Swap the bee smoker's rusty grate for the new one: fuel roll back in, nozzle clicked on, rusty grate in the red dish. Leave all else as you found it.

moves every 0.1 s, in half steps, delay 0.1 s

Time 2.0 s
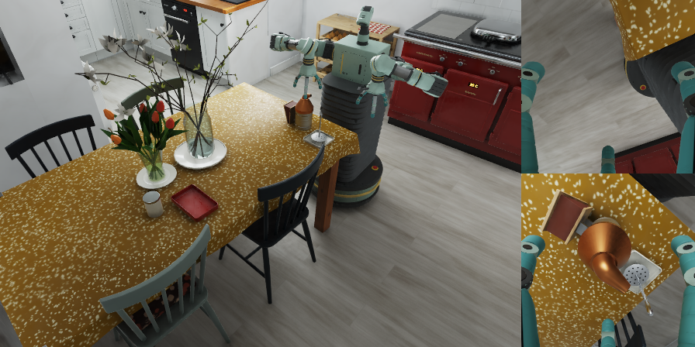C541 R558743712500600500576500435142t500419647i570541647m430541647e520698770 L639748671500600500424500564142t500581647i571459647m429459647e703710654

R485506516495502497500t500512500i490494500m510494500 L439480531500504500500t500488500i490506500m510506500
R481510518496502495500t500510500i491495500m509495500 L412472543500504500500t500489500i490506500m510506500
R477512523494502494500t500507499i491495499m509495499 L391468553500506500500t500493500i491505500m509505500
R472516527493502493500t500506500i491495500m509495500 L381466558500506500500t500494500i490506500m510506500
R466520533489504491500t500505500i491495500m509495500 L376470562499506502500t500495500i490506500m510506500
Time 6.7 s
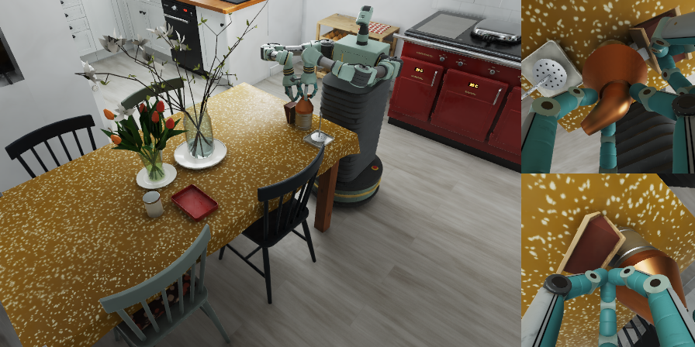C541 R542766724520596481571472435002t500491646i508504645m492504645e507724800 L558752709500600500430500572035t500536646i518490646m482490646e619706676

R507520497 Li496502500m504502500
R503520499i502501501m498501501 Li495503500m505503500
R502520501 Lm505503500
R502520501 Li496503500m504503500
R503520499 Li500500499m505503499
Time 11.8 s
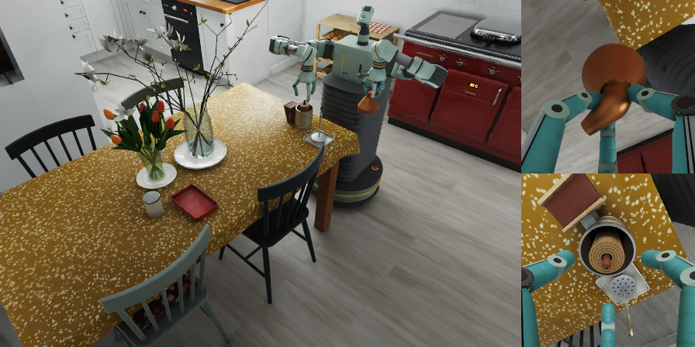C541 R556751711500600500594500465083t500450647i543525647m457525647e519702770 L638731673500600501430499572022t500533645i511493646m491494645e701698657

hold
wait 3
R499498504
R498498506 L497496505
hold
Li470523472m530519474
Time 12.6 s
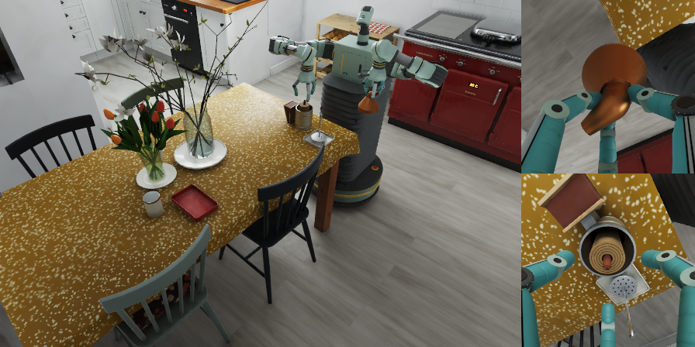C541 R556751711500600500594500465083t500450647i543525647m457525647e519702770 L638731673500600500430500572022t500533645i511493646m491494645e701698656

hold
R501496503500498500500
hold
R499504502t500505500i496498500m504498500
R498514503
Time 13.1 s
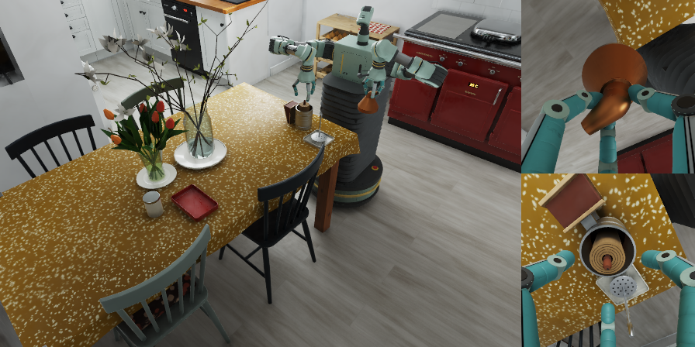C541 R556751711500600500594500466082t500451647i542524647m458524647e519702770 L637731673500600501430500572022t500533645i511494646m491495645e701698656

R498532503t500505500i496498500m504498500
R498546503t500505500i496498500m504497500
R499554502t500505500i496498500m504497500
R499554502t500505500i496497500m504497500
R501546503t500506500i496497500m505498500
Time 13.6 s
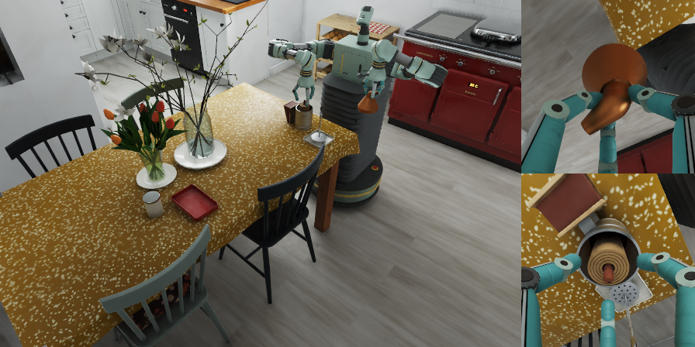C541 R555761711500600500594500466067t500460647i536521647m464520647e518709770 L637731673500600501430500572022t500533645i511494646m491495645e701698656

R501538503t500506500i496497500m505498500
R501526503t500506500i496498500m505498500
R501514503t500506500i495498500m505497500
Rt500506500i495498500m505497500
Rt500506500i496498500m505497500
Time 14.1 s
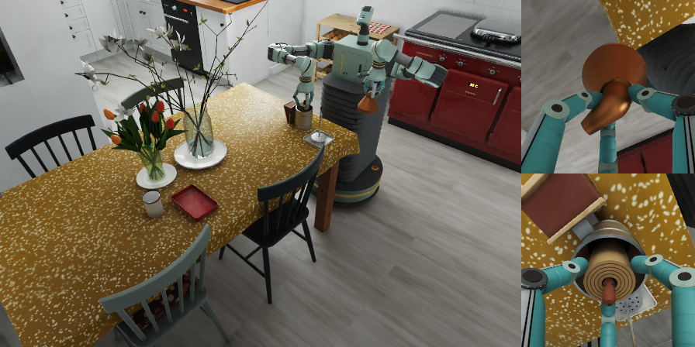C541 R556766711500600500594500466052t500468647i531518647m470518647e517713770 L637731673500600501430500572022t500533645i511494646m491495645e701698656

Rt500503499i498499499m503498499 Lt500471487i470523472m529518475
Rt500505498i494496498m507496498
R501490503t500508497i489493497m511493496
R501478503t500509496i488493496m512493495
R499454502t500509497m512493496
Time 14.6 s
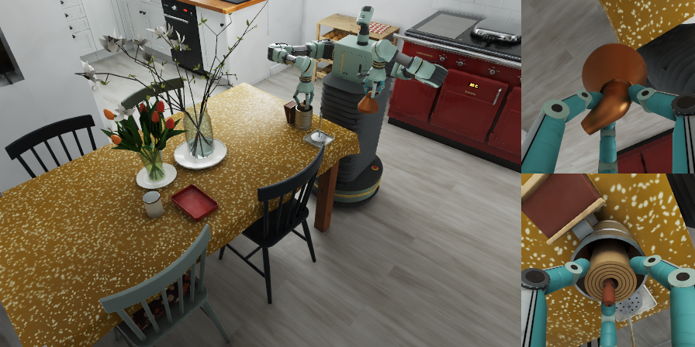C541 R556765711500600500594500466049t500470647i530517646m471517646e517712770 L637731673500600501430500571022t500533645i511494646m491495645e701698656

R501432503
R499408502m511494496
R501394503
R501384503
R501382503
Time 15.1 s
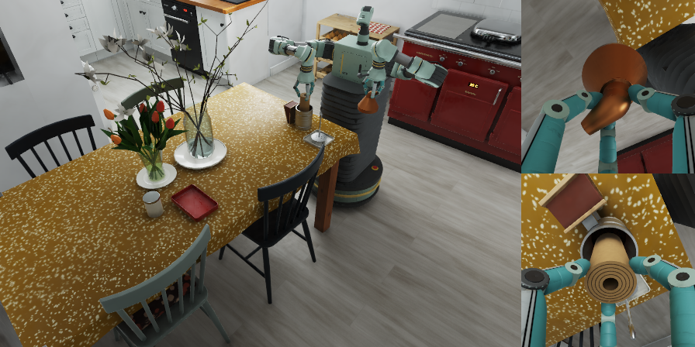C541 R555747711500600500594500466049t500470646i530517646m472517646e520699771 L637731673500600501430500571022t500533645i511494646m491495645e701698656

R502380501
R502382497
R508400474
R513430437
R520464401
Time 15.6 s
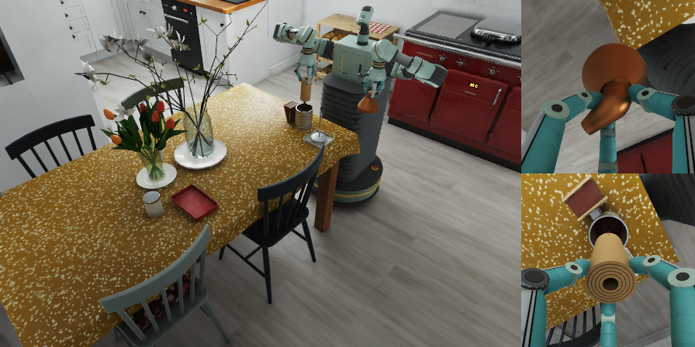C541 R556724707500600500594500466049t500470646i530517646m472517646e528683769 L637731673500600500430500572022t500533645i511494646m491495645e700698656

R523484381
R524494379 Lt500470486m528518475
R523496388
R520496408
R515498433
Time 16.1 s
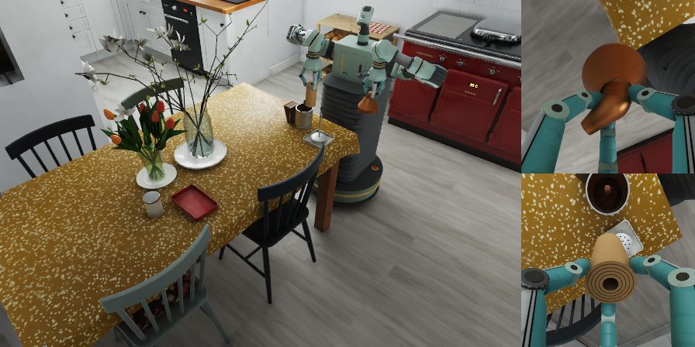C541 R561722682500600501594500466049t500470646i530517646m472517646e548681748 L638731673500600501430500571022t500533645i511494646m491495645e700698656

R509498461
hold
R499498497
hold
hold
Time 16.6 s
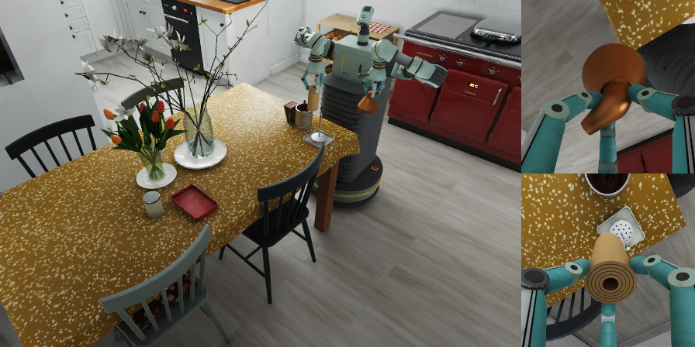C541 R562722676500600500594500466049t500470646i530517646m472517646e554682744 L637731673500600500430500572022t500533645i511494646m491495645e700698656

hold
R516500501i488495496 Lt500471487i471524472m527518476
R534502499
R555506496
R564514494501500498500
R553526496
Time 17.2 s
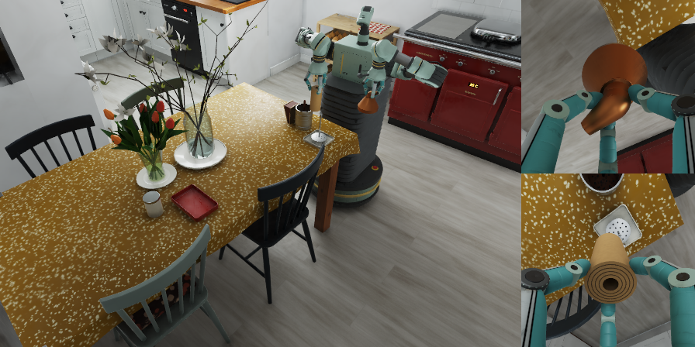C541 R568723675500600500594500466049t500470646i530517646m471517646e557682742 L637731673500600501430500572022t500533645i511494646m491495645e700698656

R532538499
R511544502
R502544504
R499552504
R502564504
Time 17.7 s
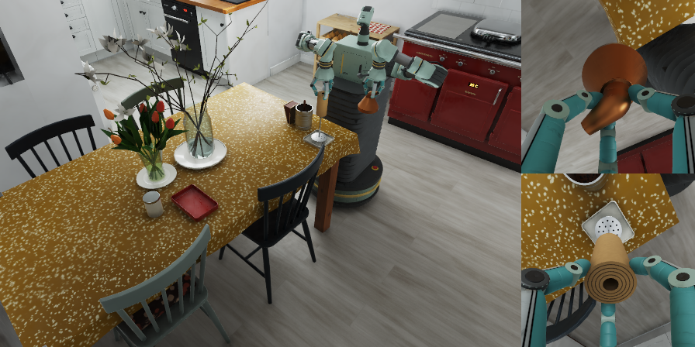C541 R574732674501600501594500466049t500470646i529518646m471517646e554688740 L637731673500600501430500571022t500533645i511494646m491495645e700698656

R501584503
R501600503
R499610504
R499608504
R499592504e481574490
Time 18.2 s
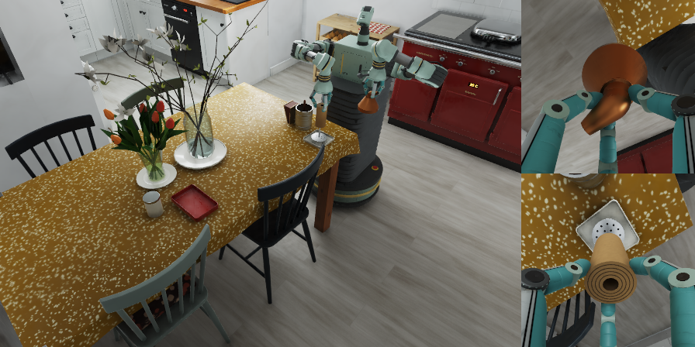C541 R574752674501600501594500466049t500470646i529518646m471517646e547702739 L637731673500600501430500572022t500533645i511494646m491495645e700698656

R501574503
R501552503
R501536503m512495496
R501520503 Lm527518477
hold
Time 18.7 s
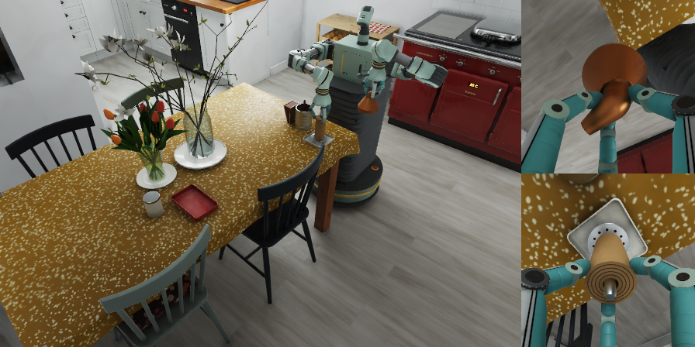C541 R574766674501600501594500466049t500470646i530518646m471517646e545711738 L638731673500600501430500572022t500533645i511494646m491495645e700698656

hold
R499498504
hold
Rt500506499i491495498m509496498
Rt500502499i497498499m503498499
R501496503t500499500i501500500m499500500
Rt500498500i502501500m498501500
R501492503t500497500i502502500m497502500
R499482504t500496500i503502500m497502500
R499466504t500491500i506503500m495503500
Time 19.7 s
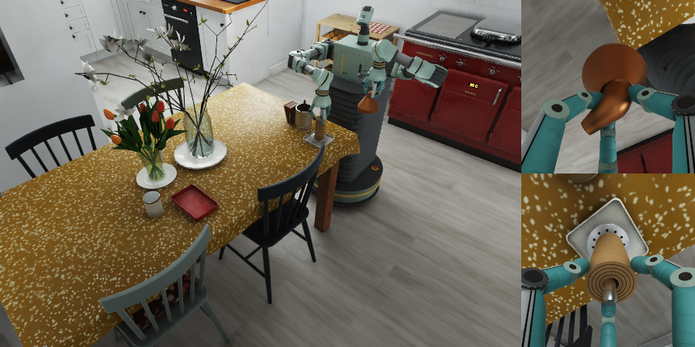C541 R574767674501600501594500466055t500467647i532519646m469519646e545711738 L637731673500600501430500572022t500533645i511494646m491495645e700698656

R499442504i503502500m496502500 Lt500470486i472524473m526518478
R498422506i502501500
R491418525t500498500
R479426546
R463452578
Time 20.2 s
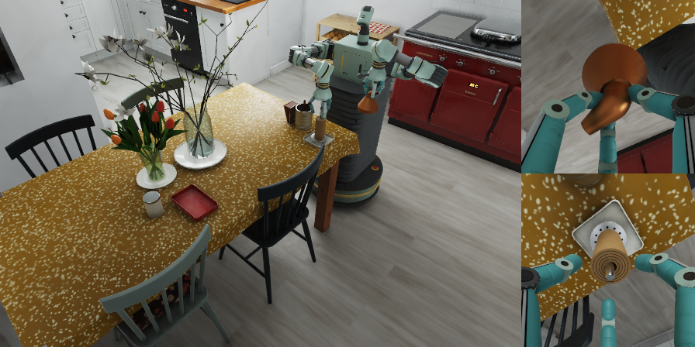C541 R573754676500600501594500466067t500459647i536521646m465521646e544701741 L638731673500600501430500572022t500533645i511494646m491495645e700698656

R450478601
R442496617
R441502619
R445502612
R452502602
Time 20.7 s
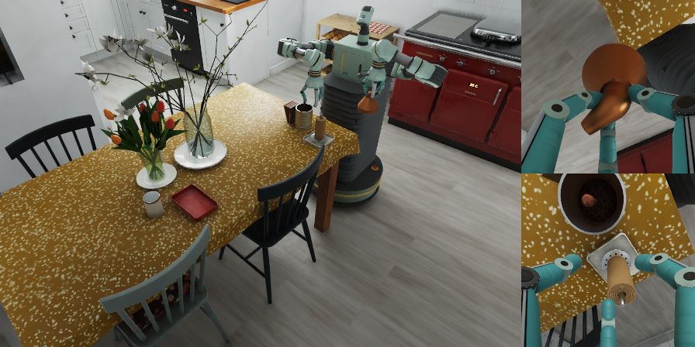C541 R562750697500600500594500466067t500459647i536521646m464521646e526700760 L637731673500600501430500572022t500533645i511494646m491495645e700698656

R464500580500500500500
R474500557499502502500
R486500532
hold
R499498504500500500500
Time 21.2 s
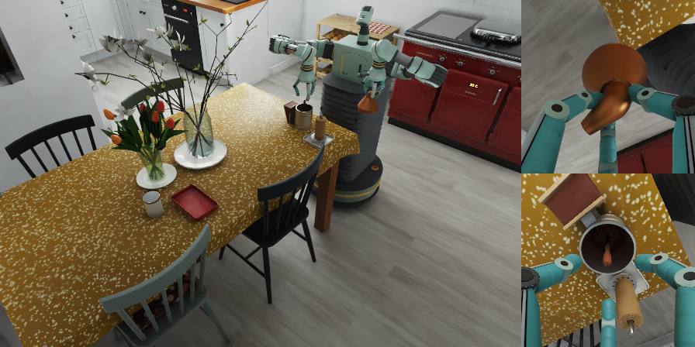C541 R556750711500600499594500465067t500459647i536521646m464521646e519701771 L637731673500600500430500571022t500533645i511494646m491495645e701698656

hold
hold
R501508503t500504500i497498500m503498500
R501518503t500512500i490494500m510494500
R501536503t500512500m510494500 Li472525473m525518479
R499544502t500512500i490494500m510494500
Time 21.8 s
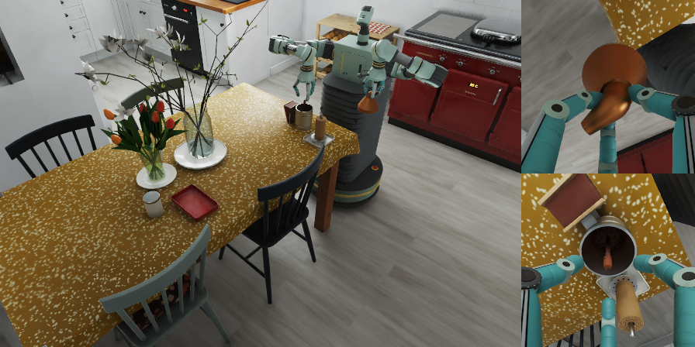C541 R556753711500600500594500465054t500466647i531518646m470518647e519703770 L638731673500600500430500572022t500533645i511494646m491495645e701698656

R499544502t500512500i490494500m510494500
R499534504t500512500i490494500m510494500
R501520503t500512500i490494500m510494500
R501508503t500505500i490494500m509494500
Rt500505500i496497500m505497500
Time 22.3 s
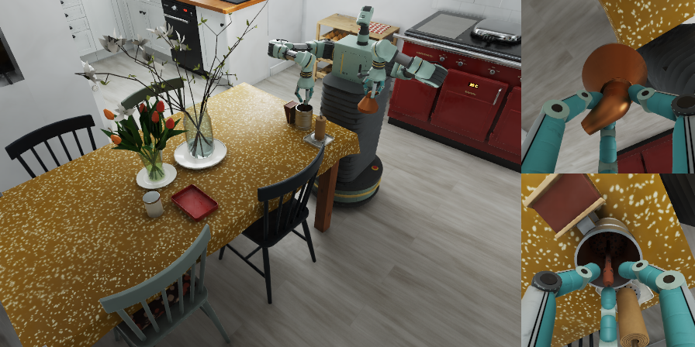C541 R556761711500600500594500465020t500484647i516510647m484510647e518708770 L637731673500600501430500572022t500533645i511494646m491495645e701698656

Rt500501500i498499500
Rt500507497i494496496m507496496
R501494503t500501500i499500500m501499500
R501482503t500505498i493496497m507496497
R501462503t500509495i488493493m512493493
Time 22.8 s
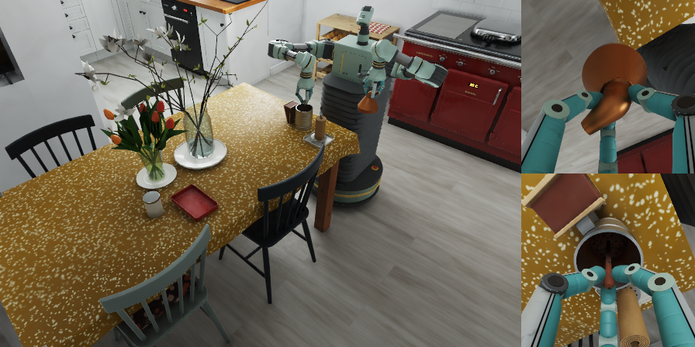C541 R556761711500600500594500465011t500488646i512507646m488507646e518707770 L637731673500600501430500572022t500533645i511494646m491495645e701698656

R501432503t500512494i485491491m515491491
R501408503t500510495i488493493m512493493
R499390504t500508496i489494494m511494494
R499384504m510494494
R495382504i490495494
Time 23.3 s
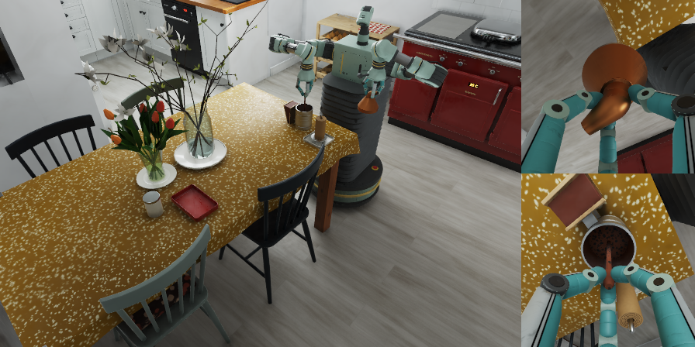C541 R556744711500600499594500465007t500489646i511506646m490506646e521695772 L637731673500600501430500572022t500533645i511494646m491495645e701698656

R484388502i490495495m509495495
R448414499t500507497i491495495
R408448494
R375478494 Lm524518480
R361496493m508495495
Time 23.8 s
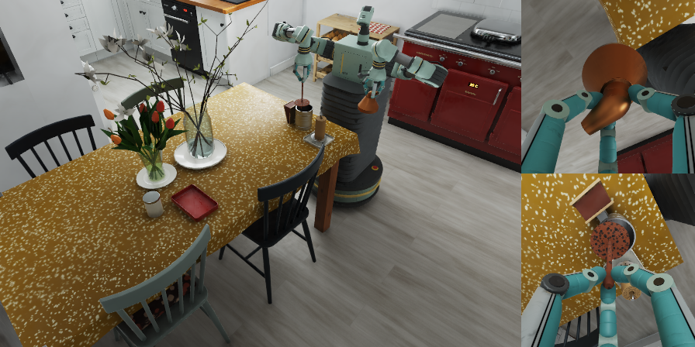C541 R546726710500600500594500465008t500489646i511506646m490506646e524684776 L638731673500600501430500571022t500533645i511494646m491495645e700698656

R364518492t500506497i492496496m508496496
R376542492i493496496m507496496
R402576496
R426604497t500505497
R448618499m506496496
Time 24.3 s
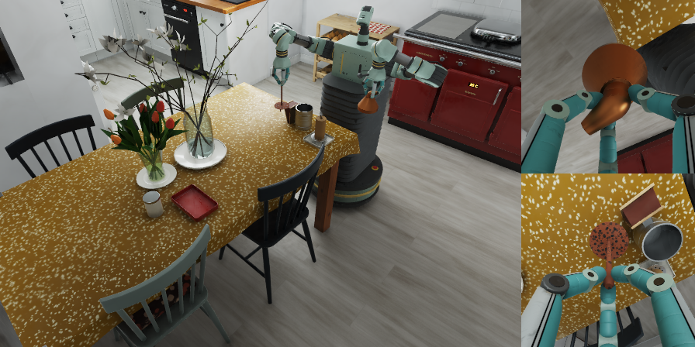C541 R519734708500600500594500465008t500489646i511506646m490506646e520691778 L637731673500600500430500572022t500533645i511494646m491495645e701698656

R460616500
R469590499t500507496i491495495m509495495
R480562501t500510495i488493493m512494493
R490532501t500511495i487492492m513493492
Rt500511494i486492491m514492491
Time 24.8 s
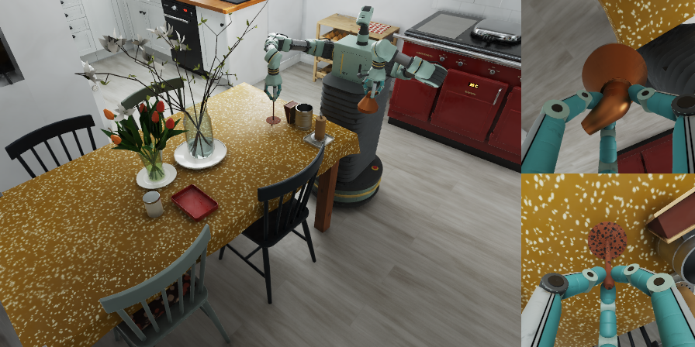C541 R511755708500600500594500465007t500489645i511506646m490506645e515703779 L637731673500600500430500572022t500533645i511494646m491495645e701698656

Rm514492492
Rt500510495i486492492m513492492
Ri487492492
hold
R502506504
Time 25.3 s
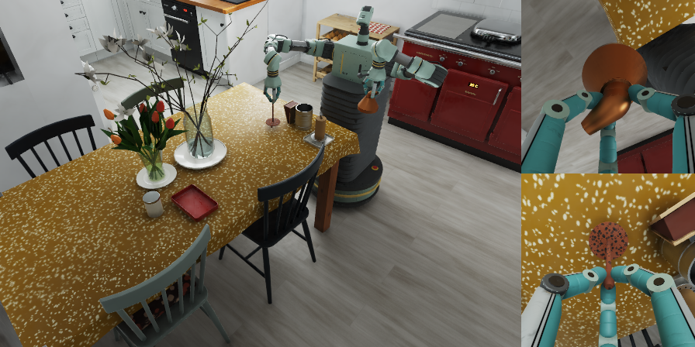C541 R511756708500600500594500465007t500489646i511506645m490506645e515703778 L637731673500600500430500571022t500533645i511494646m491495645e701698656

R502514504i487493493m512493493 Li473526474m524517481
R502524504
R501524503t500509495i488493493
R501524503
R501518503t500509496m511494494
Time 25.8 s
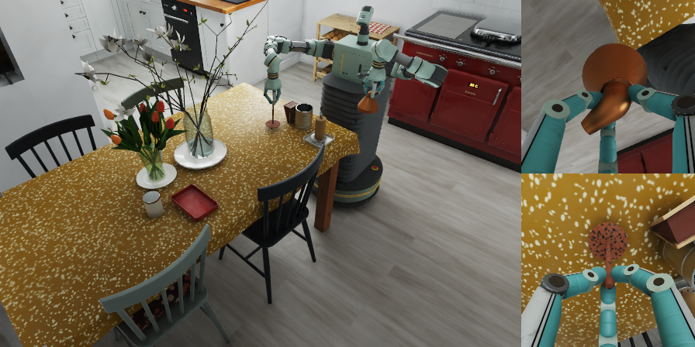C541 R511760708500600500594500465007t500489646i511506646m490506645e514706779 L637731673500600500430500571022t500533645i511494646m491495645e701698656

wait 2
Rt500508496i489494494
Ri490494494m510494494
Rt500507496i490494495m509495495
R501500503t500505497i493496496m507496496
Rt500502499i498499499m502499499
R501498503t500499500i501500500m499500500
R501496503t500498500i502501500m498501500
R501494503t500497500i503502500m497502500
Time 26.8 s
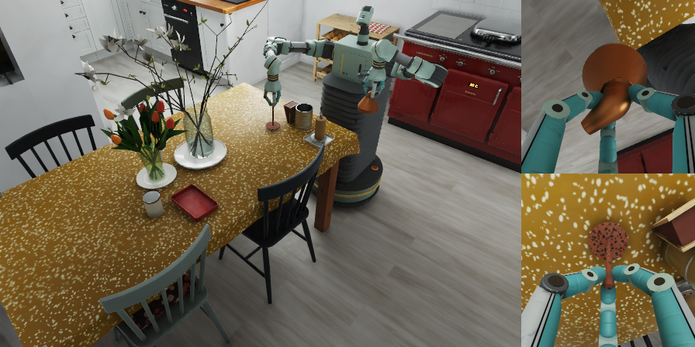C541 R511762708500600500594500465010t500488646i512507646m489506646e514707779 L637731673500600500430500572022t500533645i511494646m491495645e701698656

R501482503t500496500i503502500m497502500
R503466502t500487500i510506500m490506500 Lt500470485i473526473m523517481
R511442498t500487501i510506501m489506501
R523428491
R553440475
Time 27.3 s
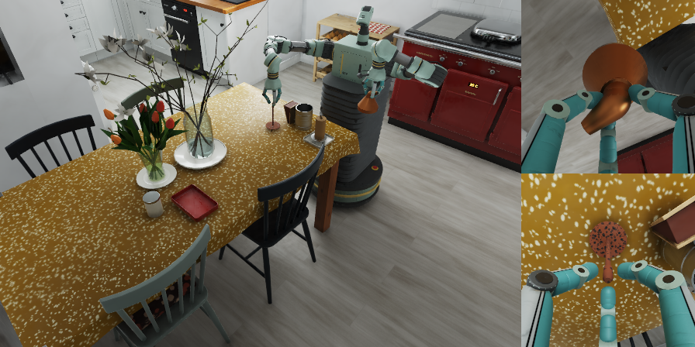C541 R512756707500600499594500465034t500474646i521512646m479512646e515702778 L637731673500600500430500572022t500533645i511494646m491495645e701698656

R584464460
R609486447
R617494443
R617496443
R617498443499500497500e546510423
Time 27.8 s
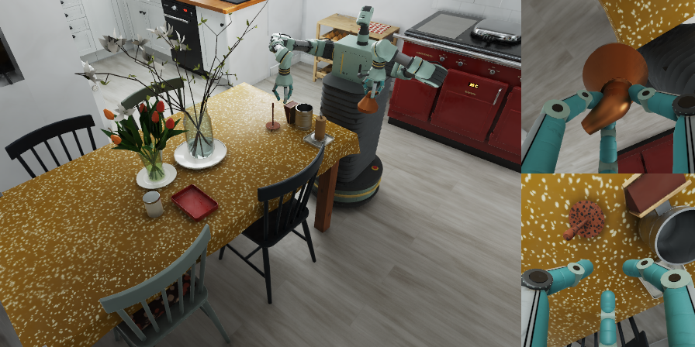C541 R531750697500600500594500465039t500472647i524514647m476514647e523699766 L637731673500600500430500571022t500533645i511494646m491495645e701698656

R617498443e552512421
R617498443
R617496443
R616496444
R609498447 Lm522517482
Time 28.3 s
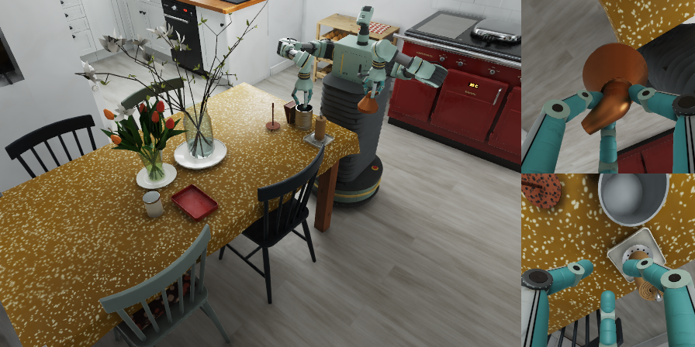C541 R556750684501600500594499465039t500472647i524514647m476514647e535699749 L637731673500600501430500572022t500533645i511494646m491495645e701698656

R598498452
R576498464
R553498477500498500500
R528498490
hold
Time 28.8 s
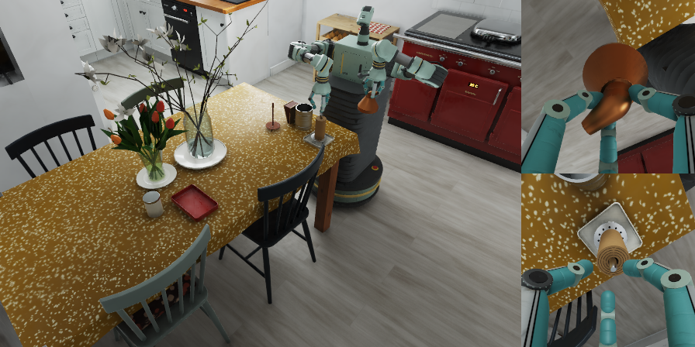C541 R574750675501600500594500466039t500472647i524514647m476514647e547699739 L638731673500600501430500572022t500534645i511494646m491495645e700698656

hold
hold
R498508503t500505500i496498500m504498500
R498522503t500513500i489494500m511494500
R498540503t500513500
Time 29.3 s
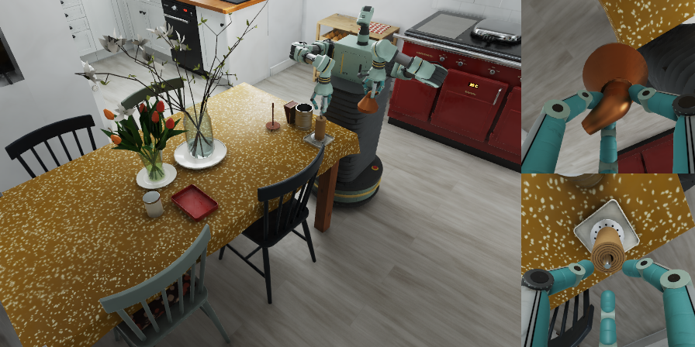C541 R575751674501600500594499466031t500477647i520512647m479512647e547700739 L638731673500600501430500572022t500534645i511494646m491495645e700698656

R498548503t500506499i495497499m506497499
R498546503t500507497i491495496m509495496
R499538502t500503500i497498500m503498500
R501522503t500506498i493496497m507496497
Rt500511494i486492491m514492491
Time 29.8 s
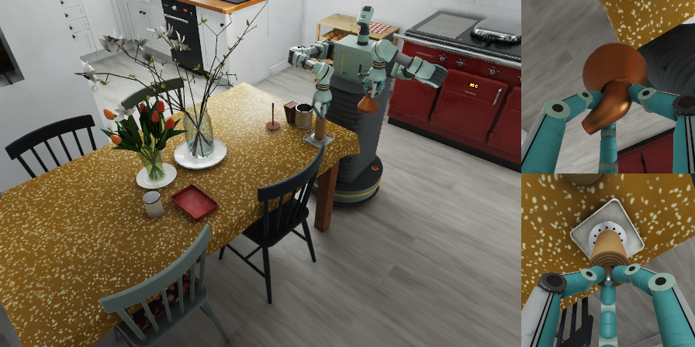C541 R574761674501600500594499466010t500488646i511507646m489507646e545706739 L637731673500600501430500572022t500534645i511494646m491495645e700698656

Rt500518489i477487483m522487483
Rt500516490i480488485m520489485
Rt500516490i479488484m521489485
R499494504
R499484504
R499468504
R501440503
